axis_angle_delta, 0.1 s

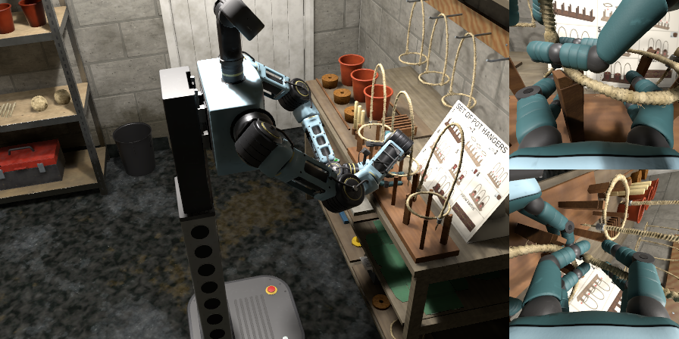R 585 79 903, 28 76 -59, 20 55 81, 14, tips 19 -13 130, 19 18 131, -19 18 131, -19 -14 130. L 581 30 835, 99 -10 -9, -10 -99 5, 81, tips 19 51 131, 19 -46 132, -19 -51 131, -19 51 131. Base. Camera -103 -1321 1931, 12 80 -59, 98 -19 -7

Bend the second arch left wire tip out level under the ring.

right position: 0.0 -0.2 -0.8; rotation: -0.98 -0.11 -0.16 0.1; gripper: 2.3; thumb: 0.0 -0.9 0.2; index: 0.0 0.0 0.0; middle: 0.0 0.0 0.0; ring: 0.0 -0.7 0.2
left position: 0.2 0.5 0.3; rotation: 0.99 -0.16 0.00 2.9; gripper: 9.4; thumb: -0.1 0.1 0.0; index: 0.0 -1.2 -0.2; middle: 0.0 -0.2 0.0; ring: 0.0 0.2 0.0
base: 0.0 0.0 0.0
